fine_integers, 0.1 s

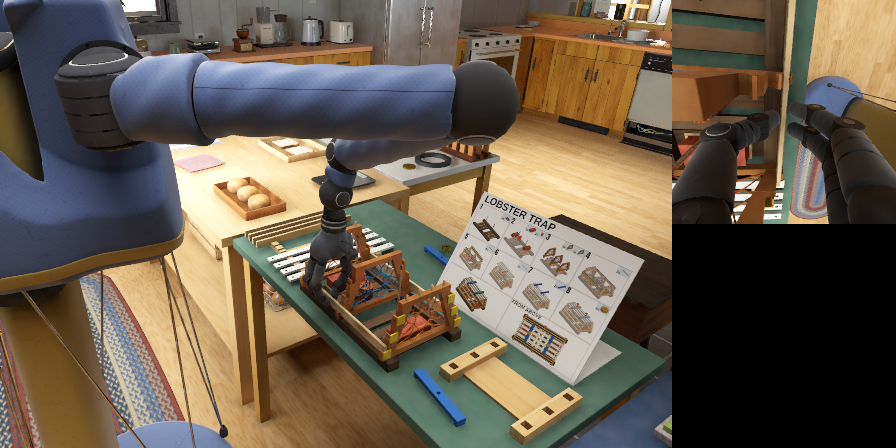R 498 -150 847, -7 -3 -100, -98 -19 7, 10, tips 0 -17 176, 15 15 178, -15 15 178. Camera 96 -1127 1575, 35 82 -45, 92 -39 1
49790,-14954,84692,23737,-19528,-545,952,0,-1685,17571,1517,1533,17793,-1517,1500,17806

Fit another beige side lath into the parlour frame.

49786,-14949,84709,23737,-19530,-541,1334,0,-1846,17664,1517,1733,17793,-1517,1723,17809
